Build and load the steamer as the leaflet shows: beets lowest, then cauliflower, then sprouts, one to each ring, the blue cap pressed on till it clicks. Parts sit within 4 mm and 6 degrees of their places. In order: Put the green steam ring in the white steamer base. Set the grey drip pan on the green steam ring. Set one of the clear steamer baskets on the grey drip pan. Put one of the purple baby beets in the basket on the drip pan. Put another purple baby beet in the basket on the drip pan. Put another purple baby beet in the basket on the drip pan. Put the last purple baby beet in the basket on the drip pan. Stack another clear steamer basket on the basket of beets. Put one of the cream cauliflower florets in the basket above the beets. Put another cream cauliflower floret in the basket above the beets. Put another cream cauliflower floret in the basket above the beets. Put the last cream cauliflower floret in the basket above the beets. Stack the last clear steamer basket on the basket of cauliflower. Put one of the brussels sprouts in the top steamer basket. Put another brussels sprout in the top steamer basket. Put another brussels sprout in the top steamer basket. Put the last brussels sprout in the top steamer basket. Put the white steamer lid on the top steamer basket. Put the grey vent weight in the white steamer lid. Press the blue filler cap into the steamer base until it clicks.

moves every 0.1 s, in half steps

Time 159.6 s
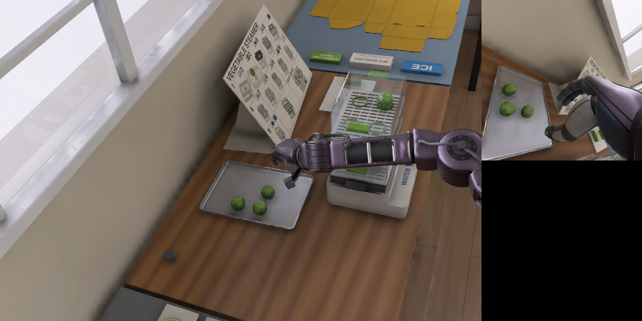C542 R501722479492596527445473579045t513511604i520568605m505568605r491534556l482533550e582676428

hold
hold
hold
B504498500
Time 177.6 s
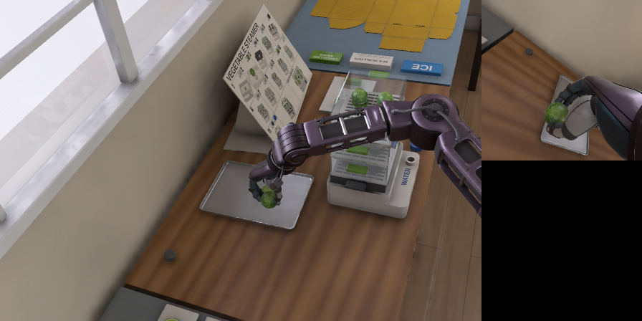C542 R490719454509599494417511555031t513516604i520559605m505560605r492536547l482535542e573669448

R513440455499490497500
R508464473
R501484487500498500500
hold
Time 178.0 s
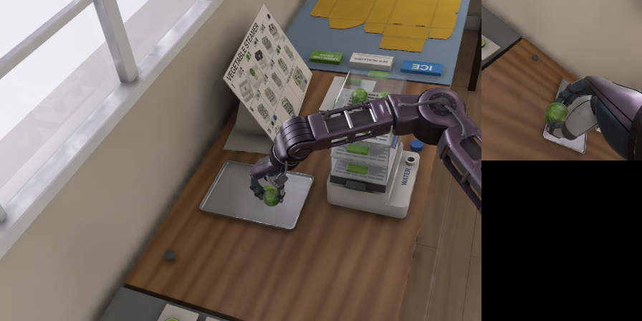C542 R492712450510599494415512552031t513516604i520559605m505560605r492536547l482535542e575666447

hold
hold
R502498496 B500497501
B501492502
B503486503
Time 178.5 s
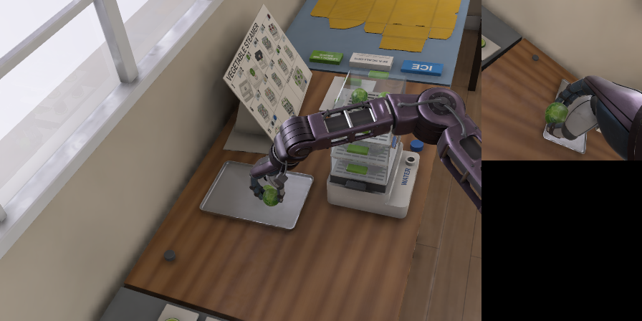C542 R492712450510599494415512552031t513516604i520559605m505560605r492536547l482535542e575666449

B504480504
B505474506
B506469508
B507464508
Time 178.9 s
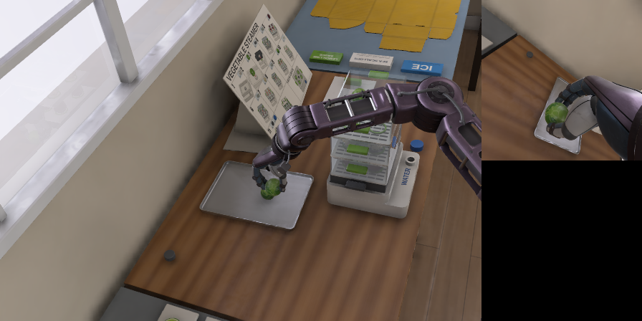C542 R493712459510599494414512550031t513516604i520559605m505560605r492536547l482535542e577666458

B508459509
B509454511
B510450512
B510446512
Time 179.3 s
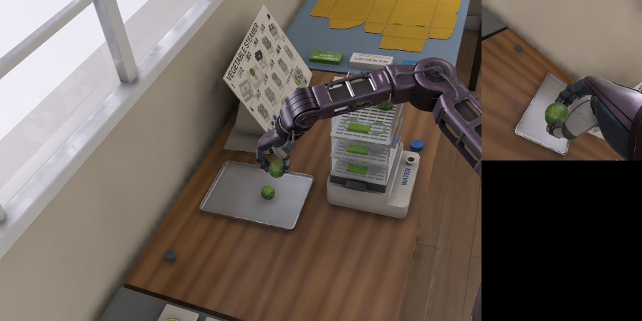C542 R496712474511599494413512548031t513516604i520559605m505560605r492536547l482535542e579666476

B511442513
B512440514
B513438514
B513436514
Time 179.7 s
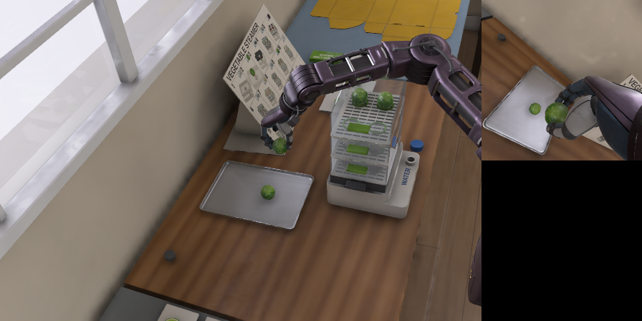C542 R499713494511599494411512544031t513516604i520559605m505560605r492536547l482535542e582666499

B513434515
B513434516
B513434516
B513433515
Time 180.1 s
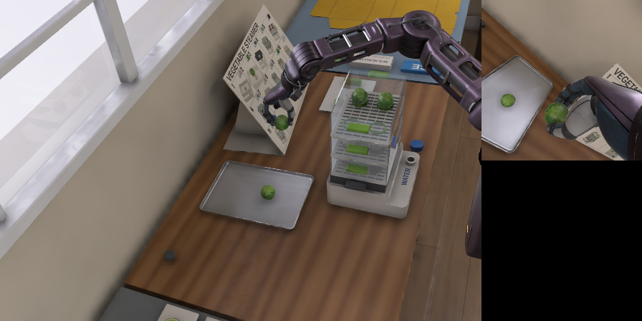C542 R501712517511599495409512540031t513516604i520559605m505560605r492536547l482535542e583666525

B513434515
B513435515
B513437515
B512439514
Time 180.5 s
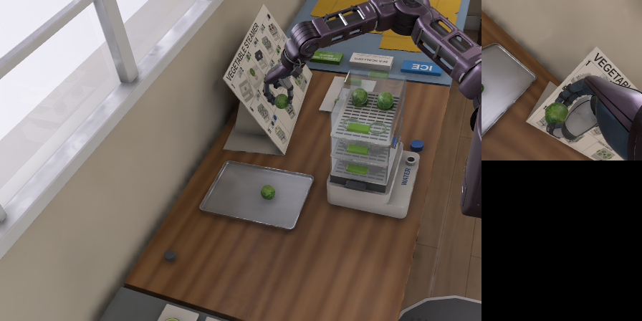C542 R502712539511599496407512536031t513516604i520559605m505560605r492536547l482535542e584666552

Rt502512498i499495499 B511443513
B510446512
B510448512
B509453511
